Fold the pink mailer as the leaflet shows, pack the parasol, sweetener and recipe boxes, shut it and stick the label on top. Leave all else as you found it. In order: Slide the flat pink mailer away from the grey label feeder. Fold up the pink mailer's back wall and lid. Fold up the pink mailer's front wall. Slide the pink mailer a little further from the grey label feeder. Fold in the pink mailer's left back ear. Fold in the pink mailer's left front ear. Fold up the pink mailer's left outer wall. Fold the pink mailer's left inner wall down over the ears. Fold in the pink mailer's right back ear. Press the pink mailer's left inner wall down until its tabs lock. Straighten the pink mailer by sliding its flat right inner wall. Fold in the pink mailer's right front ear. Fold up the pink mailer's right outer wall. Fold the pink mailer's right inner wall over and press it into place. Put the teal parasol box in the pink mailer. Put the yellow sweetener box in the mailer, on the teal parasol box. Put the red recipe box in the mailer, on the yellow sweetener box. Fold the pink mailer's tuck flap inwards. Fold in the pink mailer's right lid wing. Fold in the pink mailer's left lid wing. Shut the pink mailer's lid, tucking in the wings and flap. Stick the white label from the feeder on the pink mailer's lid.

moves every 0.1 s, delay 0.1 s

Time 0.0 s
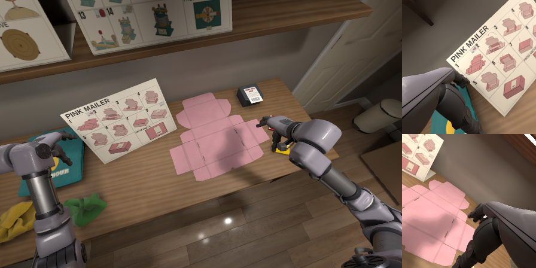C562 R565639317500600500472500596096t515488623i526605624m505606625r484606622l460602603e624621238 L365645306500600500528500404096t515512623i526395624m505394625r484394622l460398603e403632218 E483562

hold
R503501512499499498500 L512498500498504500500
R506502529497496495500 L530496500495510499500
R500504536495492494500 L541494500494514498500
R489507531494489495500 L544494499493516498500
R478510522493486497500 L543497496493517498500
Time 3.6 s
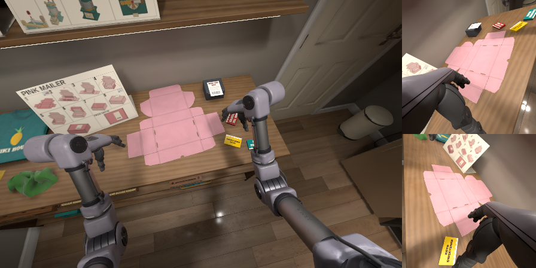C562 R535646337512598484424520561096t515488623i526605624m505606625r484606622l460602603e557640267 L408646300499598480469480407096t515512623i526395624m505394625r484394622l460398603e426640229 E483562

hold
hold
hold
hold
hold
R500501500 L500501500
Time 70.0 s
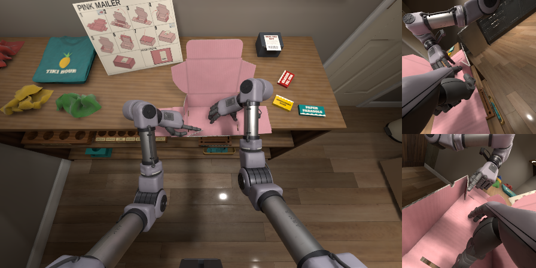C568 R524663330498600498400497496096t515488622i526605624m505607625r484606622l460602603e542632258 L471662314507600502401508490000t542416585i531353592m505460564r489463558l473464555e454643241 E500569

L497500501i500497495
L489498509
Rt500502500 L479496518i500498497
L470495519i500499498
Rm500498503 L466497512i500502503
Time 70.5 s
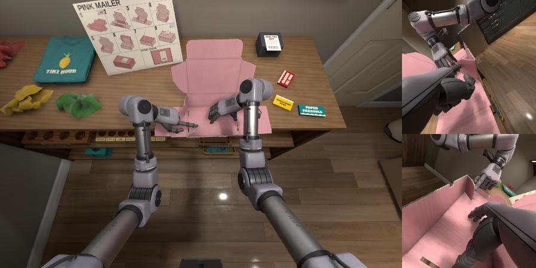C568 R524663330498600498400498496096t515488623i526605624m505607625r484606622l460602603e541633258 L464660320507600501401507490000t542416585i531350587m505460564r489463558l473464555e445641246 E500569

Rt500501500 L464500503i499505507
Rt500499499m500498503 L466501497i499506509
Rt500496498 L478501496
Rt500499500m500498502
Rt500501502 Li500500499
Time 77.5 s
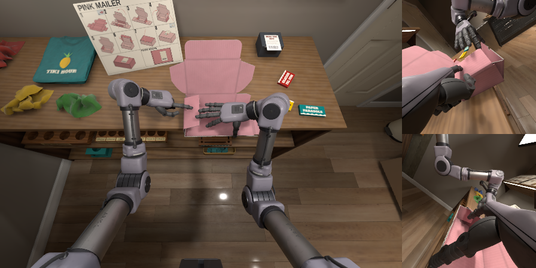C568 R516643311471595507405471505096t553485617i526602626m505654602r480645597l455624583e546643243 L464651332516599503403516481000t542416585i530357597m505460564r489463558l473464555e440636255 E500569

R469520477493492511500 Li499509509
R470533486494492513500
R473540492496495514500 Li499508509
R484529502498498509500 Li499508508
R495510514500500502500 Li499508508
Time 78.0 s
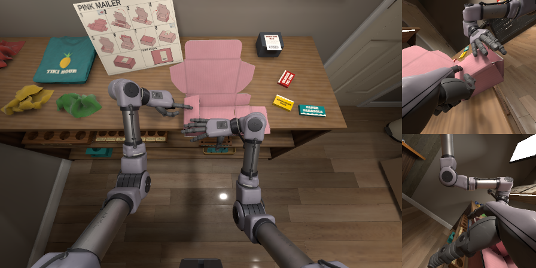C568 R500656302451587495413451499096t553485617i526602626m505654602r480645597l455625582e538647231 L464651332516599503403516481000t542416585i530357597m505460564r489463558l473464555e440636255 E500569

R501499521500500496500l500501499 L499505500
R503496522499499492500l500502497 L498505501i499505505
R502496520500500493500l499503496 L498505507i500504504
R501498518501503495500l500500499 L498504514i500503504
R500499516501504496500l500498502 L499504517i500502503
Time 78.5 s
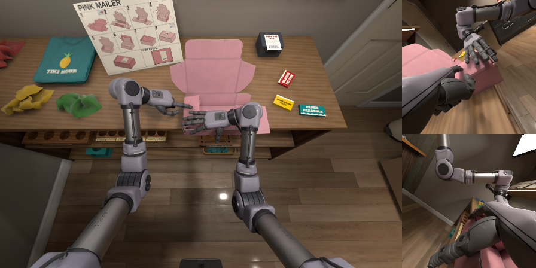C568 R500656312458590495409458499096t553485617i526603625m505654602r480645597l455627579e537643240 L463651335515599503403515481000t542416585i530357597m505460564r489463558l473464555e440635256 E500569

R500498516501504497500l501496506 L499504517
R500498517502504497500 L499504518
R500499516502504497500 L499503518i500502502
R499502509501503498500l500499500 L499503511i500500499
R500505503l500501498 Li500499498
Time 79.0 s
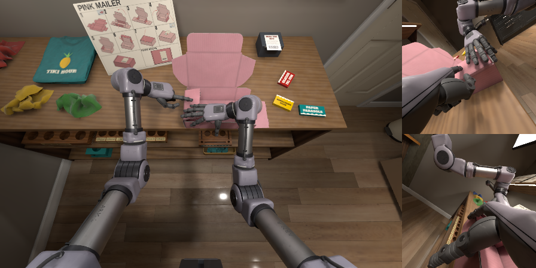C568 R500656320463593500407463504096t553485617i526602625m505654602r480645597l456622585e535640245 L463651344515599503403515480000t542416585i530356596m505460564r489463558l473464555e441629264 E500569

R500508499l499503496 Li500501500
R501509498 Li500504504
Rl499503496 Li499507508
R500504499l499503495 Li499505506
Rr500499502
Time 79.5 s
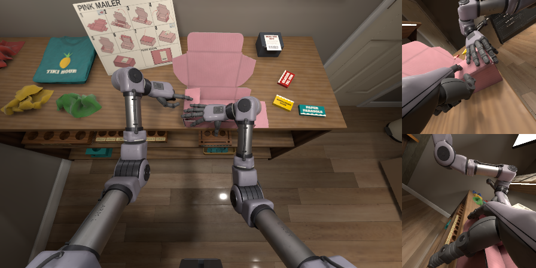C568 R500658321463593501407463505096t553486617i526602625m505654602r480645597l455626580e535640245 L463652344514599503403515480000t542416585i530356595m505460564r489463558l473464555e441628264 E500569

Rr500498503l500502497 Li499504505
Rr500497504 L497501500
Rl500500501 L483499504504498501500
Rr500499501l501497505 L469497509508495501500i499504505
Rr500502497l501495507 L466503513512493501500i500504505
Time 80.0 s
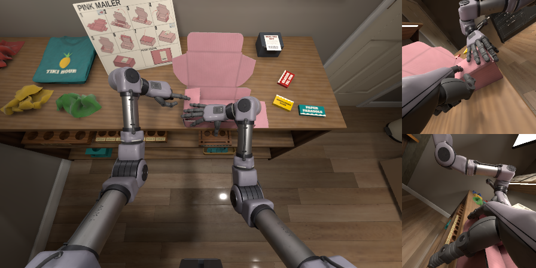C568 R500658321462593501407462505096t553486617i526602625m505654602r480646597l454628578e535640245 L459651345514599507403515479000t542416585i530359599m505460564r489463558l473464555e439628264 E500569

Rr500504495l501495507 L474511517515492501500i500498499
Rr500502497l501495507 L482518524515492500500i500497497
Rr500498502l502493508 L488520531513493500500i500497496
Rr500496504l501495506 L499522540508496500500
Rr500497503l501497503 L512522543
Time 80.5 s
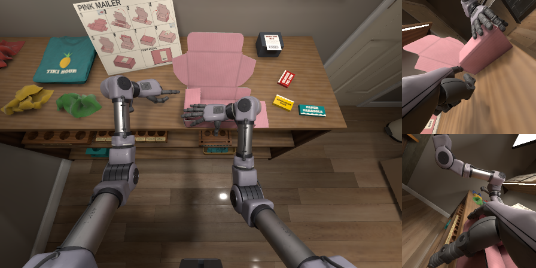C568 R500658321462593501408462505096t553486617i526602626m505654602r480647595l456623585e536640245 L448658359511594531407521470000t542416585i530358598m505460564r489463558l473464555e431631261 E500569

Rl501497503 L532516531
R500504499r500500501 L544508513
R499509498498499499500l501496504 L534502495
R498514498l501495505 L514497486
R499516498m500499501r500498502l501495506 L501494482i500499499
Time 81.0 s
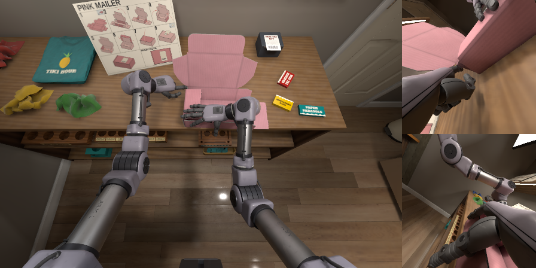C568 R500659321462593501408462504096t553486617i526602625m505655600r480647595l456622585e535640245 L462663368511594532407521470000t542416585i530358598m505460564r489463558l473464555e441623269 E500569

R502518497499501498500m500497504r500496504 L501494481i500498498
R505520497m500494507r501494507 L502496487500500500500i500497497
R504521497498502496500m500491511r501490512l500499502 Li501496495
R503519497r501490512l500501500 Li501495493
R503517496495502495500t499500500m500490513r501490512l500501499 Li501496495
